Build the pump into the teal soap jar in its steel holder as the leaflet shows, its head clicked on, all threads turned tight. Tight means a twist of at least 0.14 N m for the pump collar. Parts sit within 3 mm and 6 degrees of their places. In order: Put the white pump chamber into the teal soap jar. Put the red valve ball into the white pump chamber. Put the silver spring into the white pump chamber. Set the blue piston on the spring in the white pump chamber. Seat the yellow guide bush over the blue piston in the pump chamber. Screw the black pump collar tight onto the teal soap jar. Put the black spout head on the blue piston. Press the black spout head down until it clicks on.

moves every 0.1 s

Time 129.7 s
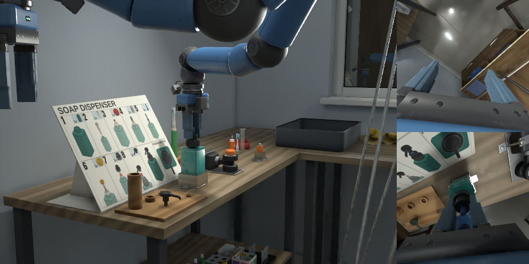C509 R492562600500600500567500575029e538496536 L432518413500600500502500400094e507485398

R501500500500502500527
hold
hold
hold
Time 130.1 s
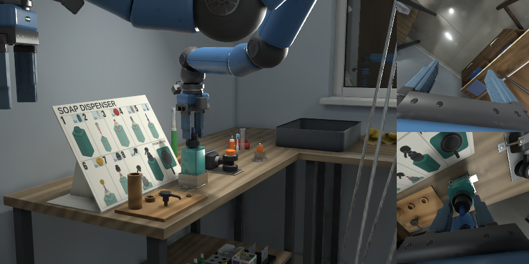C509 R492562601500600500568500574050e538496536 L432518413500600500502500400094e507485398

hold
hold
R500497499
R499487499501499501500
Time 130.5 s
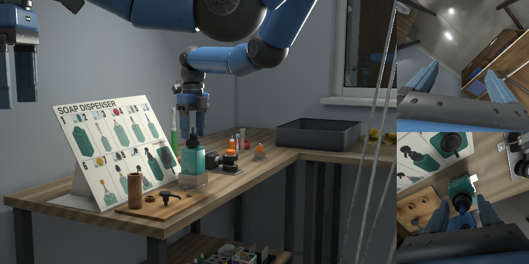C509 R492561600500600500568500574056e538496535 L432518413500600500502500400094e507485398

R499476499502498503500
R499471494503497505500
R498472489504495506500
R497485480504494506500
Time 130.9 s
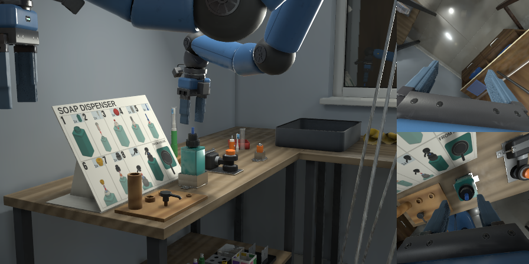C509 R491549597491599505563501578056e542500530 L432518413500600500502500400094e507485398

R496500473504493507500
R495513466504491508500
R494521460504489508500
R495524458504489508500
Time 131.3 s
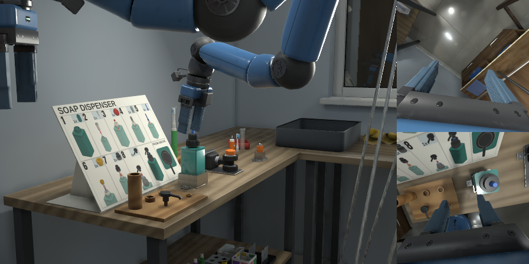C509 R489554583480598509553503585056e550508516 L432518413500600500502500400094e507485398

R495523458505489509500
R495523457505488509500
R494524457504487509500
R494524457504487509500
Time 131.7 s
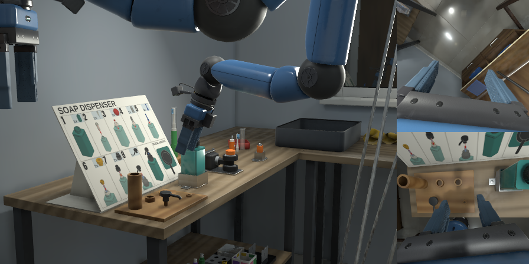C509 R486566562464593511533502594056e562512500 L432518413500600500502500400094e507485398

R495523457504487509500
R495522458503486509500
R495520461502487509500
R496516470502490507500
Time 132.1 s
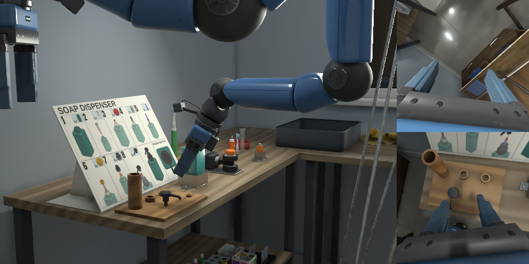C509 R484576544450587507514500599056e573512489 L432518413500600500502500400094e507485398

R498511479501493505500
R499505490
R500501497500499501500
hold
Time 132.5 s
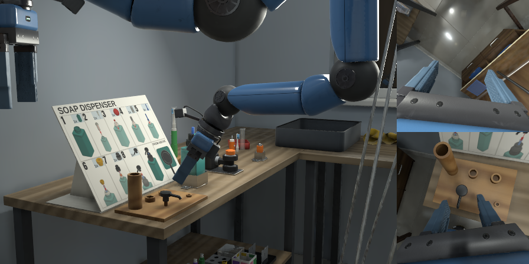C509 R484578540447585505509500600056e576512487 L432518413500600500502500400094e507485398

hold
R491509501500500500488
R482518501
R480521501
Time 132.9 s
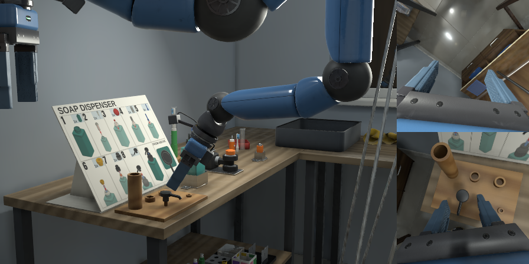C509 R479583540447585505509500600053e572512490 L432518413500600500502500400094e507485398

R481520502
R485515502
R490510501
hold
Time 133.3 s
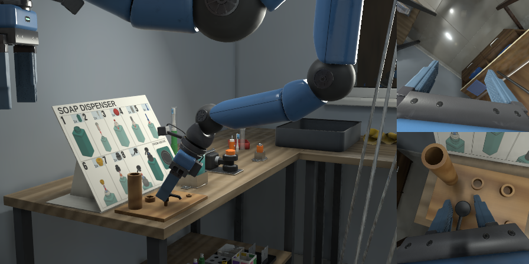C509 R473589541447585505509500600044e566512495 L432518413500600500502500400094e507485398

R499500500
hold
hold
R501500500500500499476
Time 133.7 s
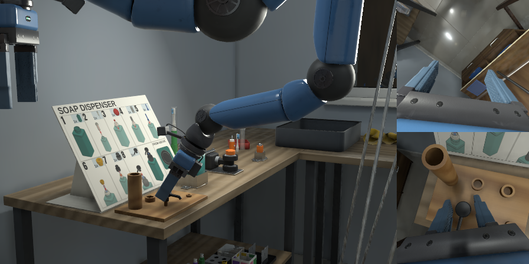C509 R473589540447585505509500600044e566512495 L432518413500600500502500400094e507485398

hold
hold
hold
hold
hold
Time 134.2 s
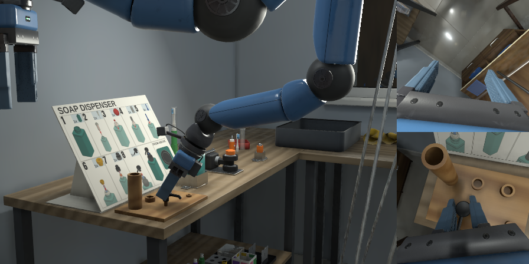C509 R473589540448585505509500600028e566512495 L432518413500600500502500400094e507485398

R500498500
R500489500
R501480501
R504478508500499500500
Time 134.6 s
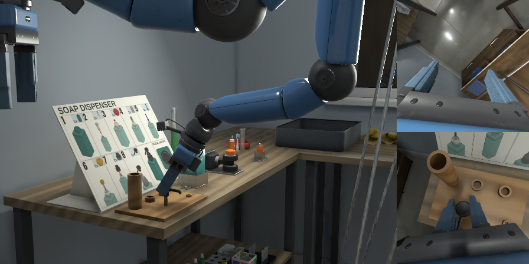C509 R473585541448585505509500600028e567512494 L432518413500600500502500400094e507485398

R508480516
R513480526
R517478535500501500500
R519477539500502500500
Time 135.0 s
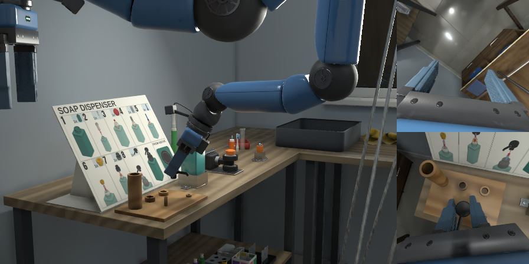C509 R478575552447585505509500600028e567512495 L432518413500600500502500400094e507485398

R519477539500502500500
R519477538
R519476538500501500500
R519476538
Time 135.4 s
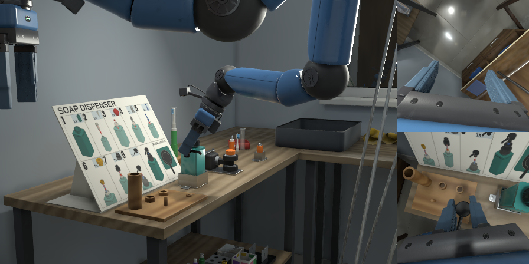C509 R487565569447585506511500599028e563512500 L432518413500600500502500400094e507485398

R519477538
R519477538
R520477538
R519477537
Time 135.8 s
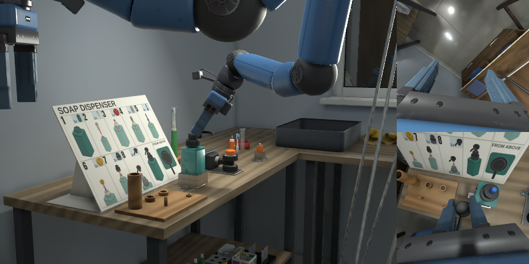C509 R495554586447585506511500599028e560510511 L432518413500600500502500400094e507485398

R518479535
R514483527500499499500
R509488518
R504494510
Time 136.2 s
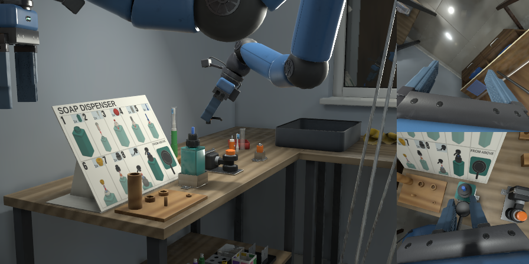C509 R501547599448585505510500599028e559508521 L432518413500600500502500400094e507485398

hold
R500499499
R500499499
R498500500
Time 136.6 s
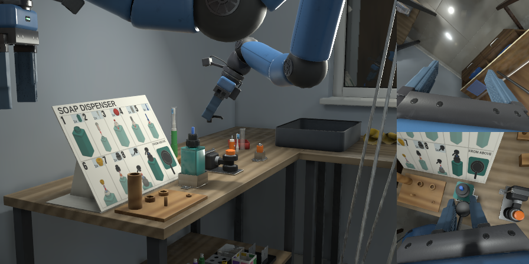C509 R502546599448585505510500599028e559507522 L432518413500600500502500400094e507485398

R487501501
R475501502500501500500
R473503502500502500500
R477504502
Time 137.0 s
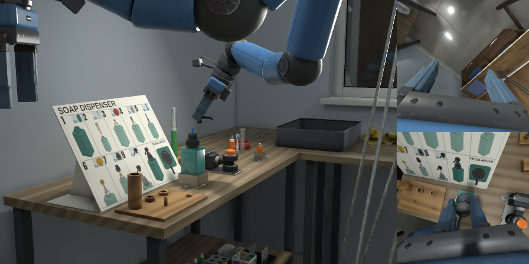C509 R493547600448585506512500599028e555506524 L432518413500600500502500400094e507485398

R487505501
R496507500
R500509500
R501510499
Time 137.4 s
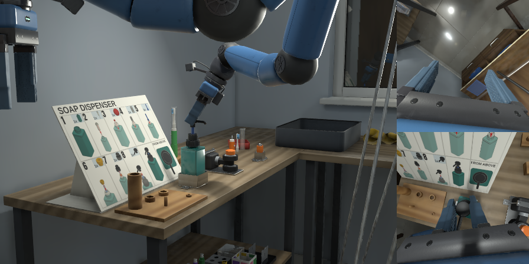C509 R489550600448585506512500599028e554506525 L432518413500600500502500400094e507485398

R501507499
hold
hold
hold
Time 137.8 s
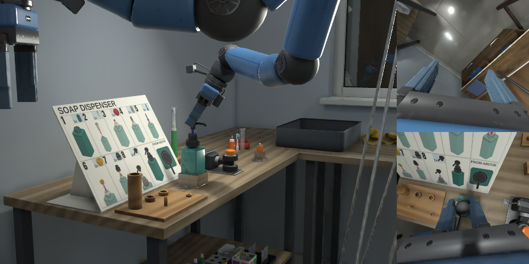C509 R489552600447585507512500599028e554506524 L432518413500600500502500400094e507485398

R500503499499500500510
R501503499499500500507
hold
hold
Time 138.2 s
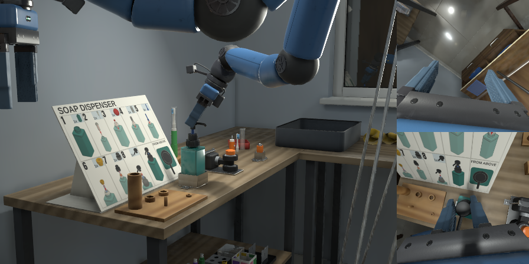C509 R490552600447585506512501599036e554506524 L432518413500600500502500400094e507485398

R500500501
R500492500
R500486500
R499485500
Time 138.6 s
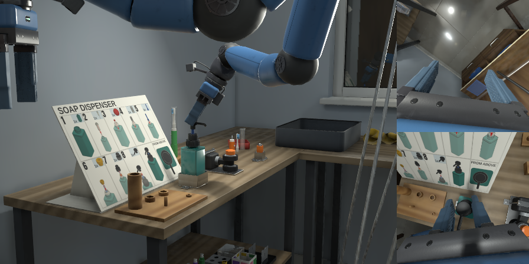C509 R489549600447585506512501599035e554506525 L432518413500600500502500400094e507485398

R499488500
R499493501
hold
hold
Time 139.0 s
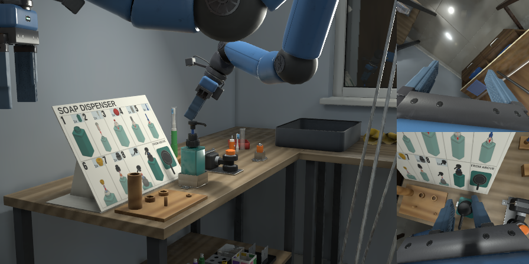C509 R489546600448585506512501599035e553505525 L432518413500600500502500400094e507485398

hold
R500499499501500500477
hold
hold
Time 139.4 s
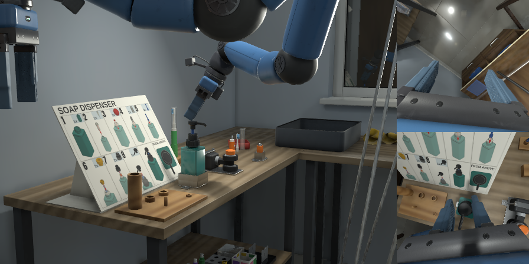C509 R489546600448585506512500599035e554506525 L432518413500600500502500400094e507485398

hold
hold
hold
R501501500
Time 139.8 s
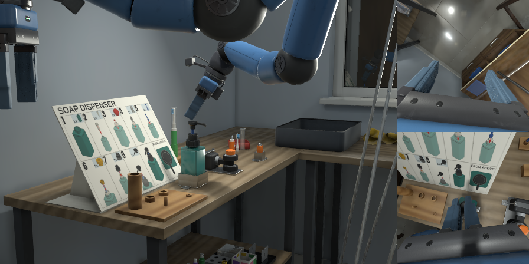C509 R489546600448585506512500599012e554506525 L432518413500600500502500400094e507485398

R501505500
R500510500
R501512500
R503517499
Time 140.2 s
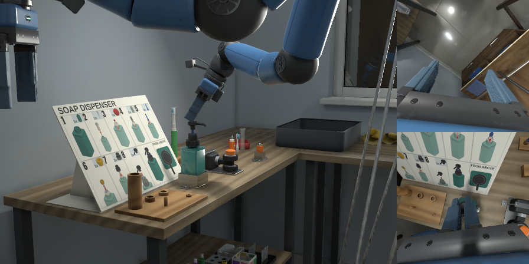C509 R489548600447584507512499599012e554505525 L432518412500600500502500400094e507485398

R503521499
R501522500
R501522499
R501521499
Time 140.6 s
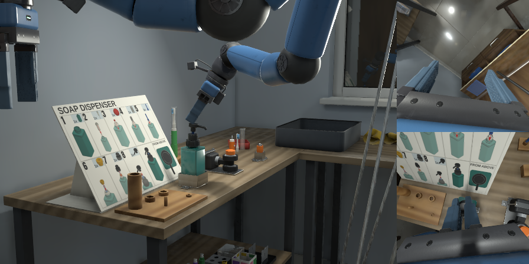C509 R490549600446583508512498599012e554506524 L433518412500600500502500400094e507485398

R500517499
R499511500
R498506500
R498501500
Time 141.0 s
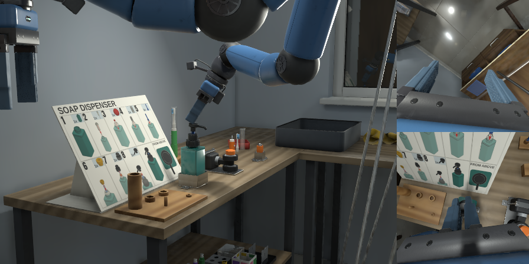C509 R489549601447584507512499599012e554506524 L432518413500600500502500400094e507485398

R499500499
hold
hold
hold
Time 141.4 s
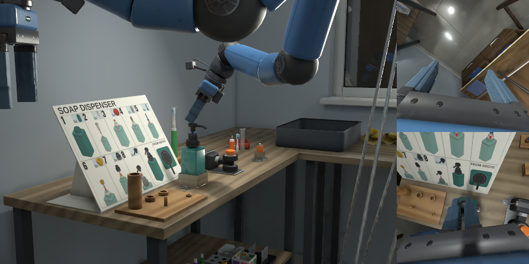C509 R489549600447585507512500599012e554506524 L432518413500600500502500400094e507485398

R500500500
R500496500
R500492501
R500494501
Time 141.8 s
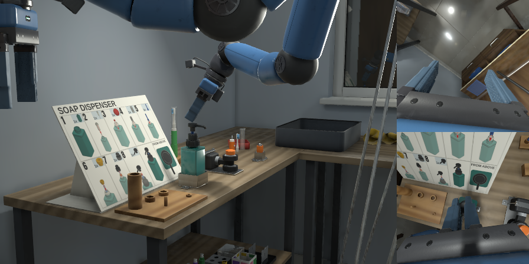C509 R489547600448585506512500599012e554506525 L432518413500600500502500400094e507485398

R500497500
hold
hold
R508490499500500500540
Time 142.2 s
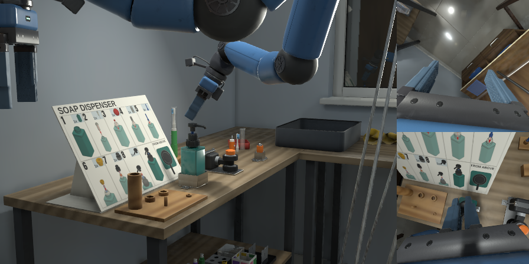C509 R489546600448585506512500599012e554506525 L432518413500600500502500400094e507485398

R519480498500500500540
R530476497500500500540
R538476495500500500540
R533481496499500500540
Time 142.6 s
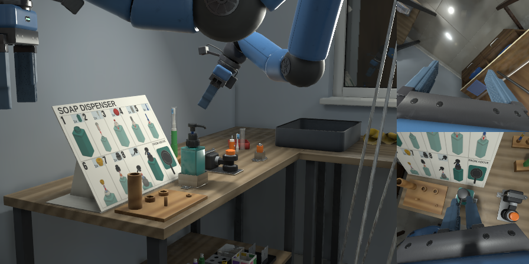C509 R501537599448585507512499599024e558507522 L432518413500600500502500400094e507485398

R523487497499500500532
R512493499
hold
hold
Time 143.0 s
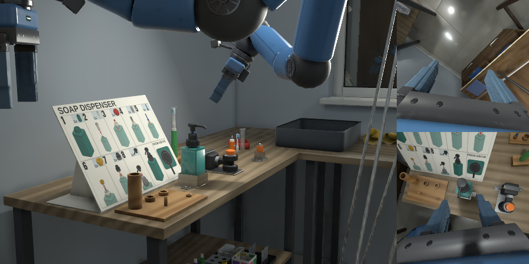C509 R508533598447585506512500599056e560507522 L432518413500600500502500400094e507485398

hold
hold
hold
hold
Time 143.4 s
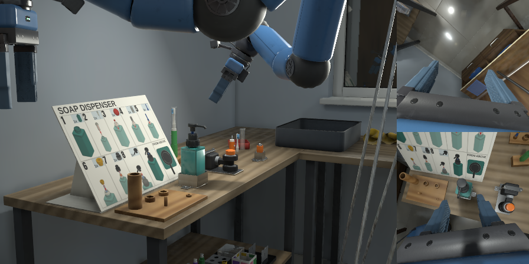C509 R508533598448585506512500599056e560507522 L432518413500600500502500400094e507485398

hold
hold
hold
hold
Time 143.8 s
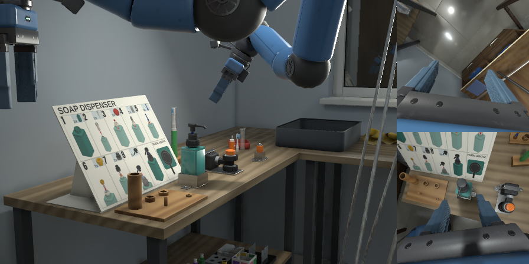C509 R508533598448585506512500599056e560507522 L432518413500600500502500400094e507485398

hold
hold
hold
hold
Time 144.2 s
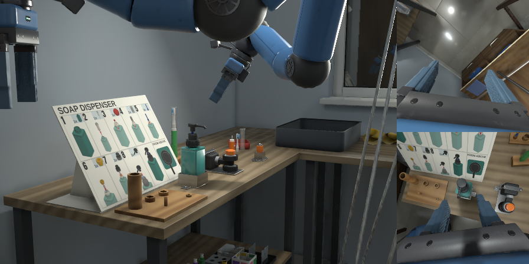C509 R508533598448585506512500599056e560507522 L432518413500600500502500400094e507485398

hold
hold
hold
hold
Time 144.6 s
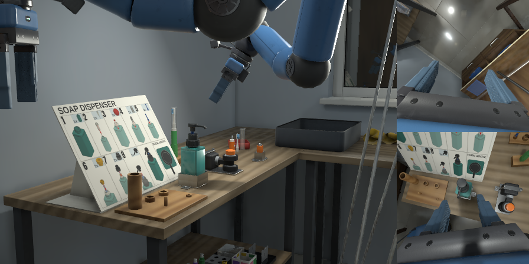C509 R508533598448585506512500599056e560507522 L432518413500600500502500400094e507485398

done
